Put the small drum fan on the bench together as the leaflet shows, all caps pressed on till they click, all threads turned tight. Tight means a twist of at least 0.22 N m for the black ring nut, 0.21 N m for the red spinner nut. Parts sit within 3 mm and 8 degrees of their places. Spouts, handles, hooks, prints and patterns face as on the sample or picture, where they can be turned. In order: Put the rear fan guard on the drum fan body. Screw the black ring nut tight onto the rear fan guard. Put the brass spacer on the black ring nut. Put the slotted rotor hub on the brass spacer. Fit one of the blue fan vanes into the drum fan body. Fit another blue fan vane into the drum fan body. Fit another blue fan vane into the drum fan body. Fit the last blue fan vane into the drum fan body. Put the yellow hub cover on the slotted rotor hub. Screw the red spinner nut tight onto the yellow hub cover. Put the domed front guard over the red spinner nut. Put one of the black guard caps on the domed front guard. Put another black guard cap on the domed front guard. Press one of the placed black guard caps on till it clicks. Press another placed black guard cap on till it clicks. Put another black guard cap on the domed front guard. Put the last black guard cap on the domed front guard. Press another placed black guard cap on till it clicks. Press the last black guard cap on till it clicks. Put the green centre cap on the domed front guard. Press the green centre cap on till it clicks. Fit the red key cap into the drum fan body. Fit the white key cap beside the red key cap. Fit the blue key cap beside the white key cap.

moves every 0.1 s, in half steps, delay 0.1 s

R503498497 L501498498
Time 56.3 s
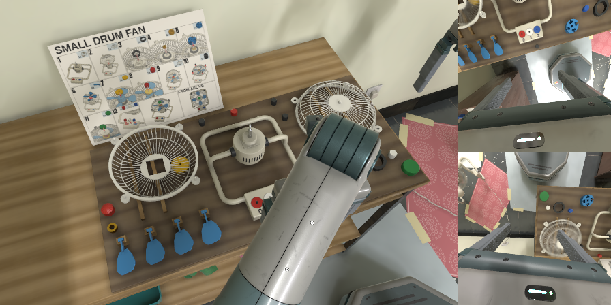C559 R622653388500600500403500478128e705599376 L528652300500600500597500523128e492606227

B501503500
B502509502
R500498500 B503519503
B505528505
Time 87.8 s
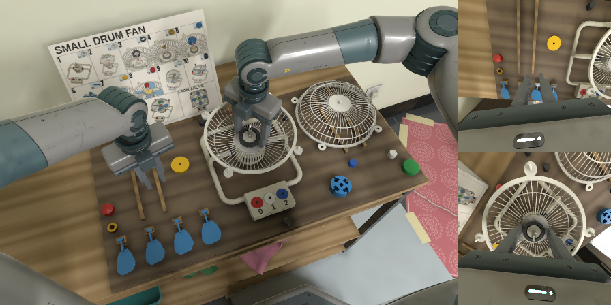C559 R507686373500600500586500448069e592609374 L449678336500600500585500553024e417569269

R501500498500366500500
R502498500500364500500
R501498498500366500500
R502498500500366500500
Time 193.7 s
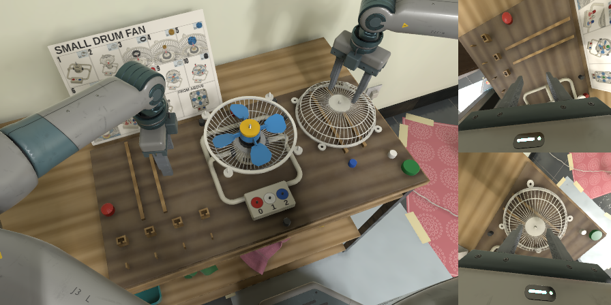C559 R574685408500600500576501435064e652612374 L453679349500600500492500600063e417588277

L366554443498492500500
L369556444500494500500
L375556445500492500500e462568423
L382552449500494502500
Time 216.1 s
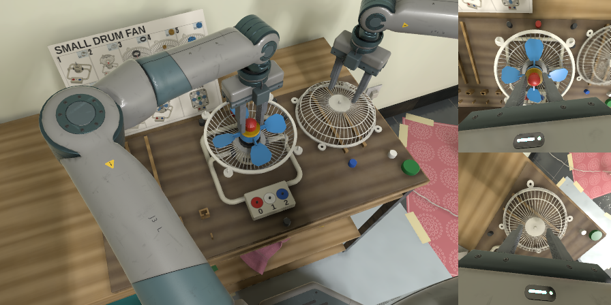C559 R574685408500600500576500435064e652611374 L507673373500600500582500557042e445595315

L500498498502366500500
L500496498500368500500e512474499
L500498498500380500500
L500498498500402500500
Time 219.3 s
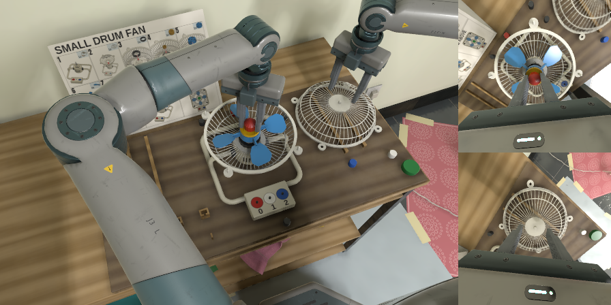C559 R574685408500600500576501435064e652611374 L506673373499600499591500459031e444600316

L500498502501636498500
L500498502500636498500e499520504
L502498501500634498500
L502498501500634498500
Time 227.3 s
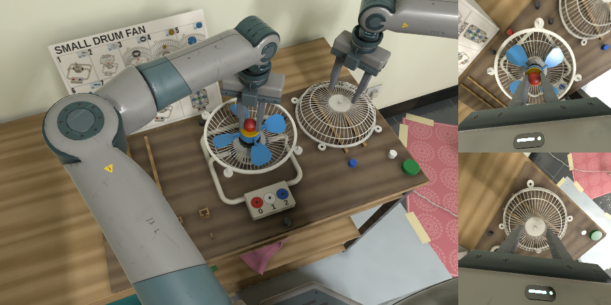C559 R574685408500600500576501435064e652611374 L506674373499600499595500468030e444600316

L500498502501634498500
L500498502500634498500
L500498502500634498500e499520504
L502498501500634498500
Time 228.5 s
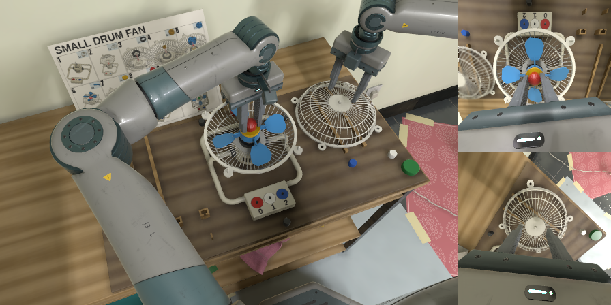C559 R574685408500600500576500435064e652612374 L506674373500600500408500462030e443609317

L500498500498634500500
L500498500500622500500
L500498500500600500500e503510503
L500498500500568500500
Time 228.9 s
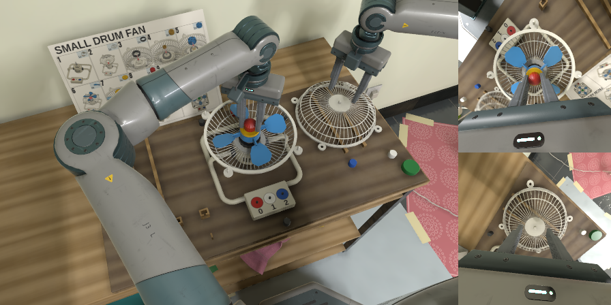C559 R574685408500600500576501435064e652611374 L506674373500600500407500537030e443612317

L500498500500536500500
hold
hold
hold
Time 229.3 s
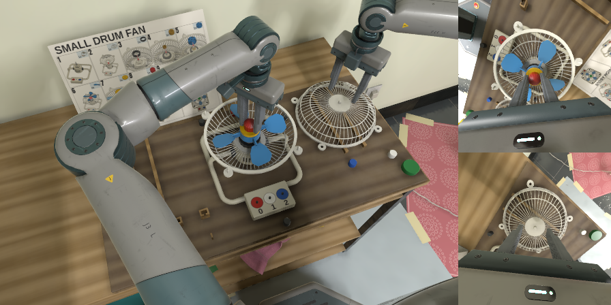C559 R574685408500600500576501435064e652612374 L506674373500600500418500557030e443612317

R499508496500500500460 L500498500500500500511
R500518494 L500498500500498500500
R500530494 L500498498500480500500
R500536494 L499498496500454500500
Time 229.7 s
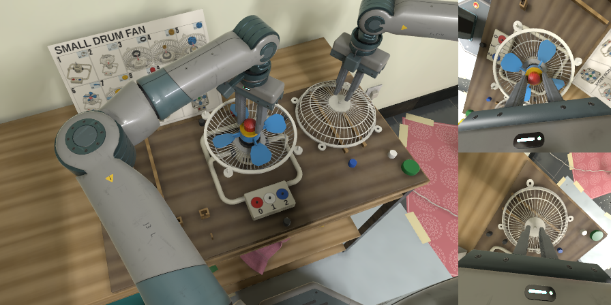C559 R574687408500600500576500435024e652612374 L506674373500600500417500556041e443612317

R499534494 L499498496502420500500
R499526496 L499498496502392500500e500490498
R499514496 L500498498500374500500
L500498498500368500500
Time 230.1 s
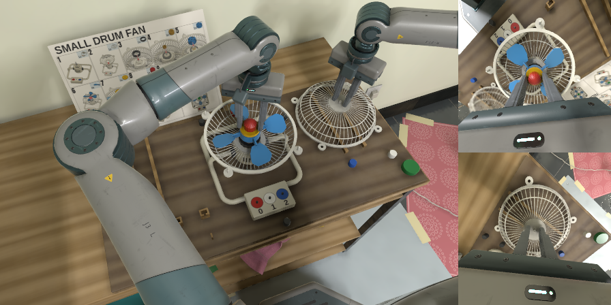C559 R574692407500600500576500435024e652615374 L506674373500600500400500509041e443611317

L500498498500366500500e502490500
L499498496500366500500
R500498498 L499498496502366500500
L499498496500366500500e504488501
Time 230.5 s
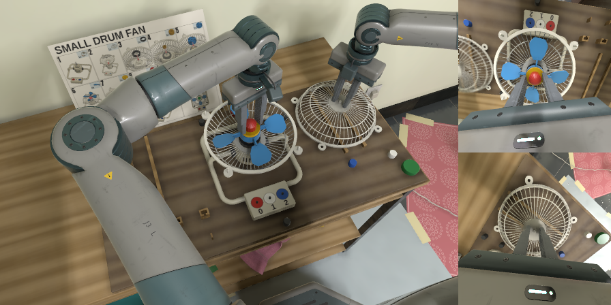C559 R574693407500600500576500435024e652616374 L506674373500600500425500434041e443609317

L500498498500368500500
L500498498500366500500
L501498498500366500500e504484499
L500498498500366500500
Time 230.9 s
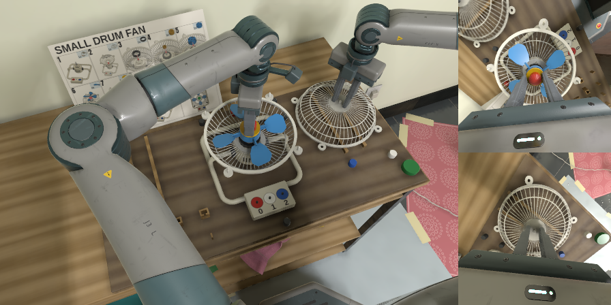C559 R574693407500600500576500435024e652616374 L506674373500600500496500400041e443606316

L500498498500368500500
L500498498500368500500e506484500
L499498496500366500500
L499498496500370500500
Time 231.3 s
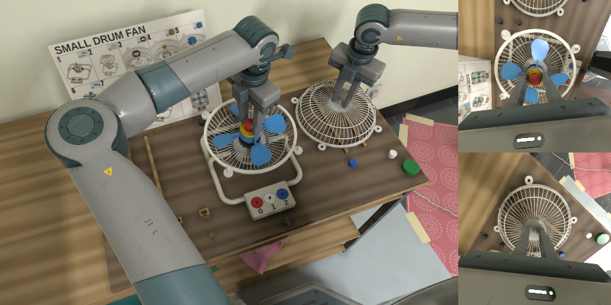C559 R574693407500600500576500435024e652616374 L506674373500600500570500428041e443603316

L500498498500390500500
L500498498500416500500e507490502
L500498498500450500500
hold
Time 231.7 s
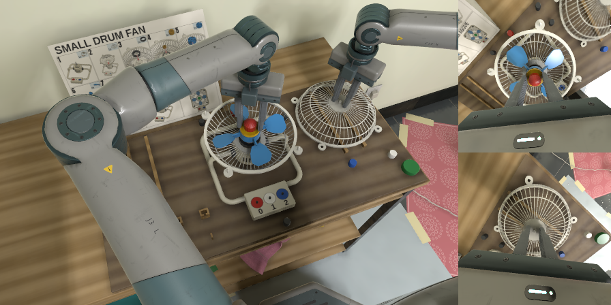C559 R574693407500600500576500435024e652616374 L506674373500600500599500483041e444601316

hold
hold
hold
R500498498500500500476 L500498498500500500480
hold
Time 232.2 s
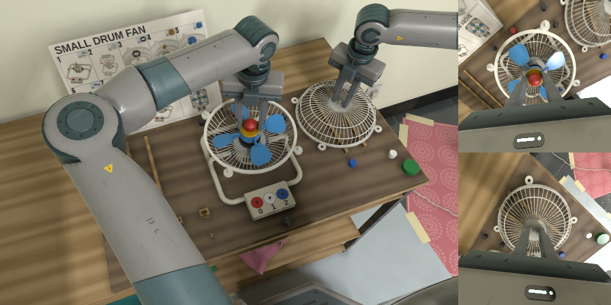C559 R574693407500600500576500435024e652616374 L506674373500600500599500489041e444600315

hold
hold
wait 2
L499498496500512500500
L499498496500532500500
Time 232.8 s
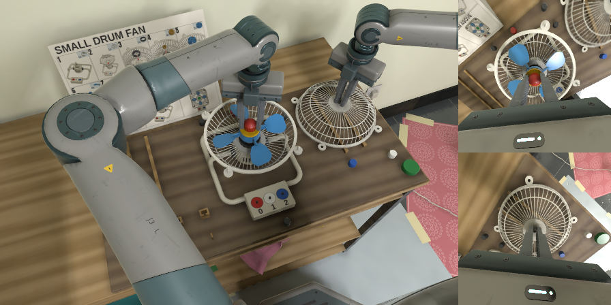C559 R574693407500600500576500435009e652616374 L506674373500600500599500489031e444600316

L499498496500562500500
L499498496500594500500e501516506
L500498498500616500500
L500498498500626500500
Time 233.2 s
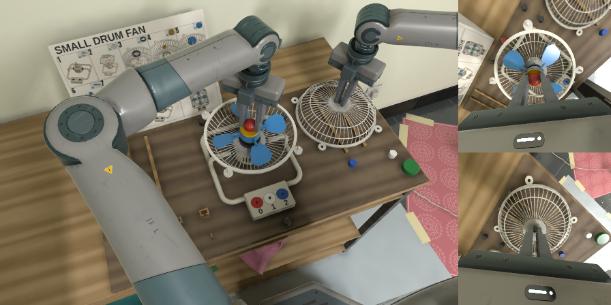C559 R574693407500600500576500435009e652616374 L507674373500600500587500450031e444601316

L498498499500630500500e499520504
L498498499500630500500
L498498499500630500500
L498498499500630500500e499516502
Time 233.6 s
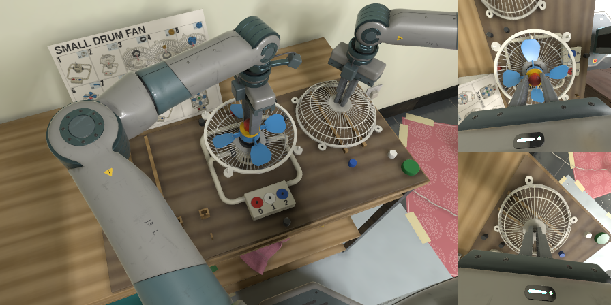C559 R574693407500600500576500435009e652616374 L507674373500600500526500404031e443604316

L498498500500632500500
L496498501500632500500
L496498501500632500500e499518502
L496498501500630500500
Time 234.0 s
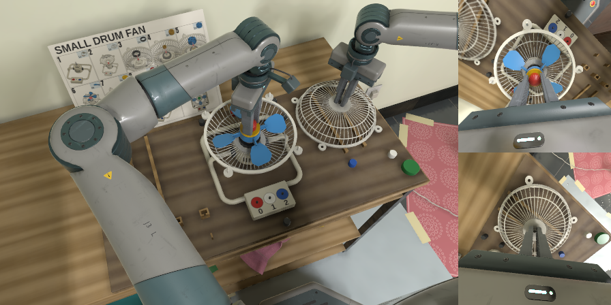C559 R574693407500600500576500435009e652616374 L507674373500600500449500414031e443607317

L497498503500630500500
L499498502500630500500e503516505
L499498502500618500500
L499498502502596500500
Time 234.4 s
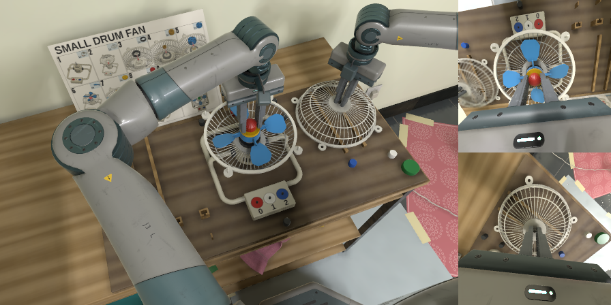C559 R574693407500600500576500435009e652616374 L506674372500600499403500475031e443610317

L500498502502566500500
L500498500502536500500
hold
hold
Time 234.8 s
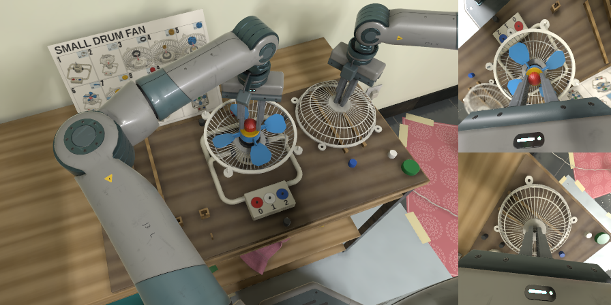C559 R574693407500600500576500435009e652616374 L506674373500600500401500511030e443612317

hold
R500486498 L500498498500502500512
R500472498 L500494498
R500454498 L500482498
R499442496 L499464496e504478499
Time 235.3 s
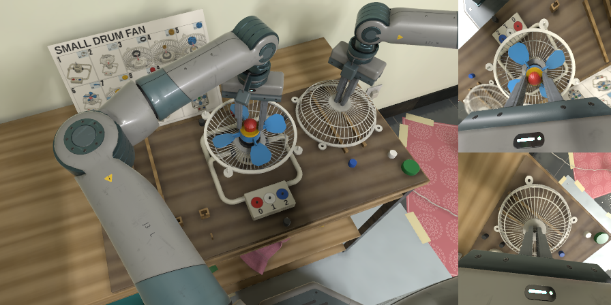C559 R574692408500600500576500435009e652615374 L506674373500600500401500512042e443612317

R499420496 L489448497
R499402496 L472440495500496500500
R500384498e488444495 L432456490500490500500
R495376497e482438494 L389478485500482500500
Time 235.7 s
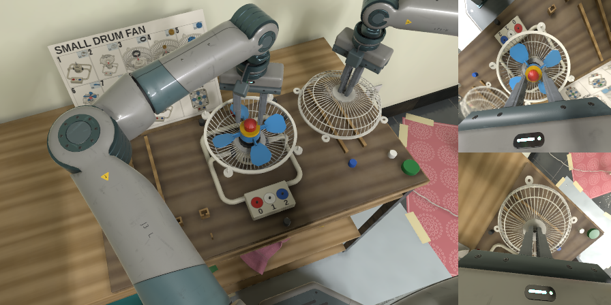C559 R574679407499600500576501435009e653609373 L505667373500600500401500512042e442607316

R479374489 L357504482500478500500
R457382478 L344518479500476500500
R433402463 L344530479500476500500e423524424
R412424454 L347534481500476500500
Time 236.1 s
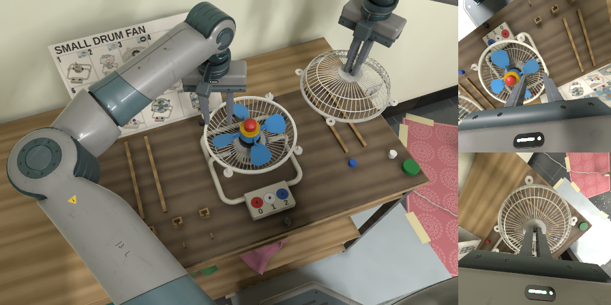C559 R571658406499600500576501435009e649598372 L483665370500600500400500500042e430608305

R396450446 L349538480500476502500
R389468443 L351540482500476502500
R385480442 L359540482500478502500e456524441
R384486440 L372536485500480502500
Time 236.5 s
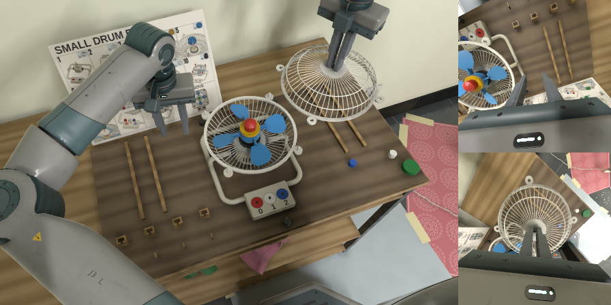C559 R555648397500600500576500435009e636591373 L457672367500600500401500485042e418613291

R384490440 L402528486500484502500
R386492440 L432518490500488502500
R386494442 L464508495
R386494440
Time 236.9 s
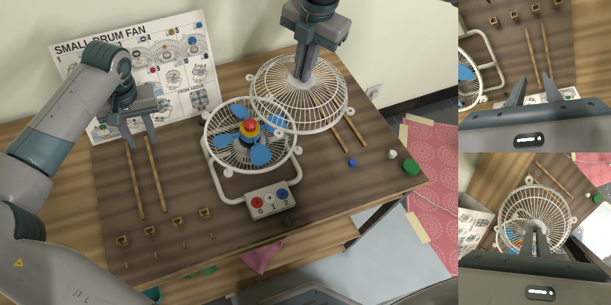C559 R534646387500600500576500435009e618588373 L437678364500600500403500475042e413616282

R388498441e388490483
R393506444
R419526456
R447544470
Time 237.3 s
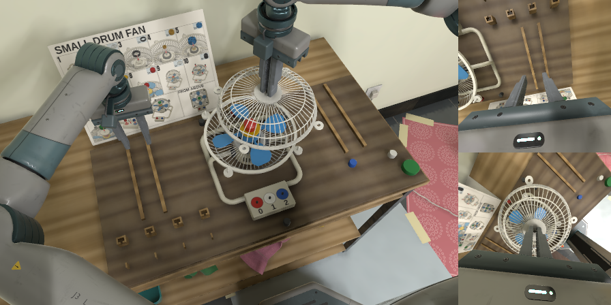C559 R514646376500600500576500435009e599586370 L435678364500600500403500474042e412616282

R478550487
R495542495
R501524498
hold
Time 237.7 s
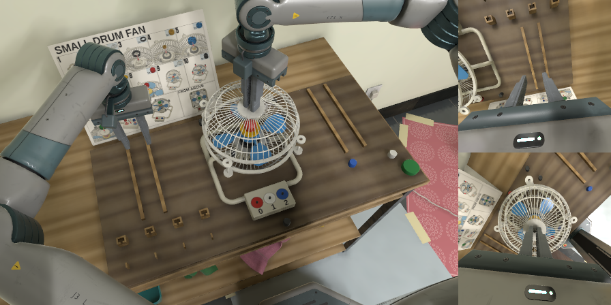C559 R507654373500600500576500435009e592590370 L435678364500600500403500474042e412616282

hold
hold
hold
hold
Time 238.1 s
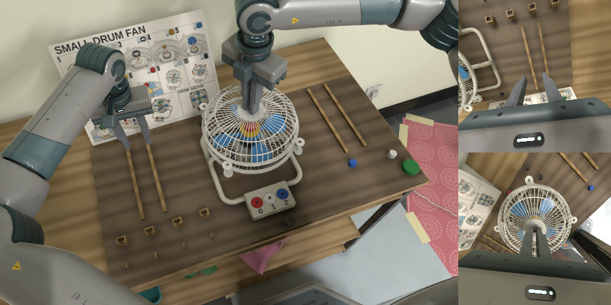C559 R506656373500600500576500435009e592591370 L435678364500600500403500474042e412616282

hold
R506496499 L504498499
R508496498 L506496500
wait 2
R504498499
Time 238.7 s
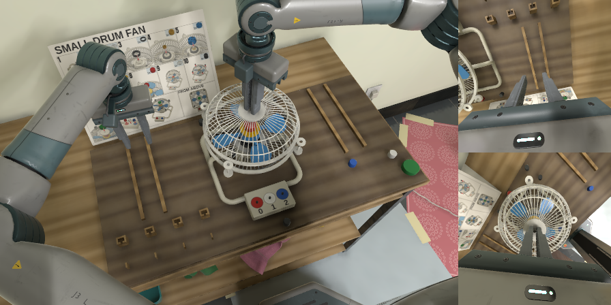C559 R507656373500600500576500435009e593591370 L436678364500600500403500474042e412616282

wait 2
R502502500
R502510501498500500500
R502518501
R502524500
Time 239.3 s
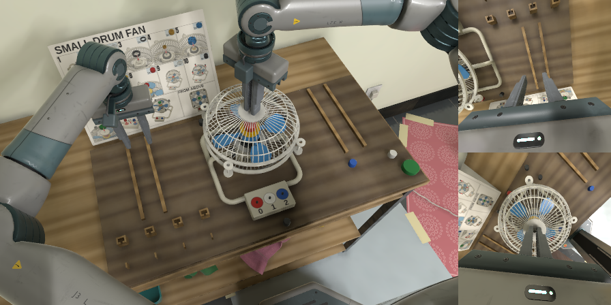C559 R507657373500600500576500435009e593591370 L436678364500600500403500474042e412616282

R502526500
R503528497 L503498497
R503526497
R503522497
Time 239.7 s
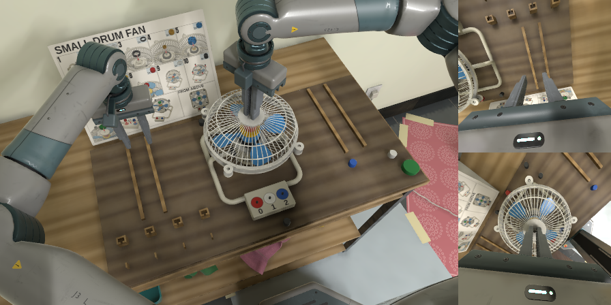C559 R507662373500600499576500435009e593594371 L436678364500600500403500474042e412616282

hold
R502504500
hold
hold
hold
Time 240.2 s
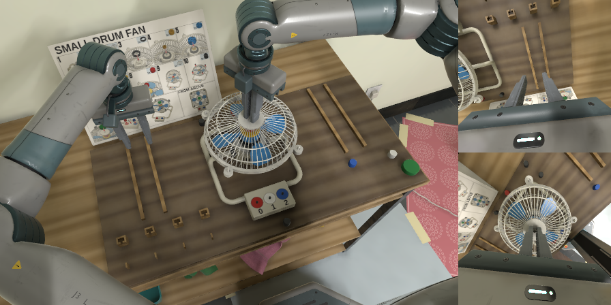C559 R507665373500600499576500435009e593596372 L436678364500600500403500474042e412616282

hold
R503498497
hold
hold
R501498498
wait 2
R503500497500500500511 L513502509500498500491
L525510525500494498500
L547524548498490499500
R502496501 L564534566495488497500
